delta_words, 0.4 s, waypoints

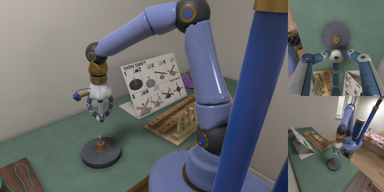R -165 453 687, -3 100 3, -22 -3 98, 31, tips 0 -23 146, 21 13 146, -19 11 146. Base. Camera 1471, 0 47 88, 100 -1 0

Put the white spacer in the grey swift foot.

R left 12 down 44 near 5 tipnear 2 ccw 1 tipright 2 close 15t500517493i480487489m518490491 B500500500
